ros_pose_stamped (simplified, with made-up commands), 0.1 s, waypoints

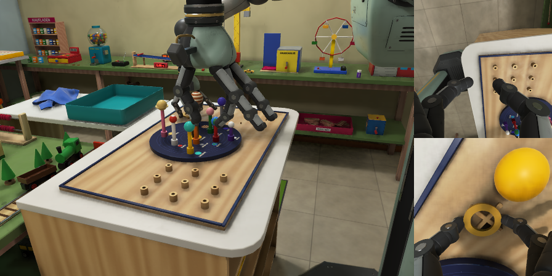R 649 -286 28, -2 -1 -100, -81 -59 3, 51, tips 0 -36 145, 23 99 132, 0 33 146, -23 99 132. L 407 360 252, 0 0 -100, 96 -28 0, 27, tips 0 23 145, 23 -103 129, 0 -22 146, -23 -103 129. Base. Camera 276 857 435, 24 -89 -40, -97 -25 -3
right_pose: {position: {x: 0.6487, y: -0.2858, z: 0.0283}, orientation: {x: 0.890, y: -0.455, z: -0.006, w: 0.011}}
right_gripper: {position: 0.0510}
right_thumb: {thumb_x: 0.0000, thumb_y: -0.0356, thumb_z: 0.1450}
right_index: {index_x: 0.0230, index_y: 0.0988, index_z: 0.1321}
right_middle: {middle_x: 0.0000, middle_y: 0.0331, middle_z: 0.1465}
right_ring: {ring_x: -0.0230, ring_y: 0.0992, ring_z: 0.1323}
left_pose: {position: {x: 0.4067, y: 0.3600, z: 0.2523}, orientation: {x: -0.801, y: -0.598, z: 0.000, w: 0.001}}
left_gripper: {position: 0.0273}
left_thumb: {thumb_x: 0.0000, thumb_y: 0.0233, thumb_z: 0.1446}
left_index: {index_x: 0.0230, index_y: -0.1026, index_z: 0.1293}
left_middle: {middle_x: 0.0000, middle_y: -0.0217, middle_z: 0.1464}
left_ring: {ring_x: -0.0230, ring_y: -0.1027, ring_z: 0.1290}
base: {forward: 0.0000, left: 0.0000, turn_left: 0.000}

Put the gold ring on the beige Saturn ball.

right_pose: {position: {x: 0.6485, y: -0.2839, z: 0.0404}, orientation: {x: 0.888, y: -0.459, z: -0.003, w: 0.011}}
right_gripper: {position: 0.0360}
right_thumb: {thumb_x: 0.0000, thumb_y: -0.0257, thumb_z: 0.1429}
right_index: {index_x: 0.0230, index_y: 0.0928, index_z: 0.1372}
right_middle: {middle_x: 0.0000, middle_y: 0.0191, middle_z: 0.1435}
right_ring: {ring_x: -0.0230, ring_y: 0.0912, ring_z: 0.1383}
left_pose: {position: {x: 0.4066, y: 0.3599, z: 0.2524}, orientation: {x: -0.801, y: -0.598, z: 0.000, w: 0.001}}
left_gripper: {position: 0.0281}
left_thumb: {thumb_x: 0.0000, thumb_y: 0.0232, thumb_z: 0.1444}
left_index: {index_x: 0.0230, index_y: -0.1027, index_z: 0.1290}
left_middle: {middle_x: 0.0000, middle_y: -0.0220, middle_z: 0.1464}
left_ring: {ring_x: -0.0230, ring_y: -0.1026, ring_z: 0.1291}
base: {forward: 0.0003, left: 0.0003, turn_left: 0.001}
